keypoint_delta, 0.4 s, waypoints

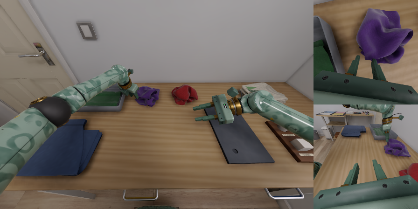R 175 366 299, -89 44 11, -1 -25 97, 40. L -145 460 523, 16 94 30, 88 0 -48, 34. Base. Head 0 46. Camera 517, 0 72 70, 100 0 0

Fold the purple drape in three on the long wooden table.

R500500500 L494526512518495482537494508 B500500500
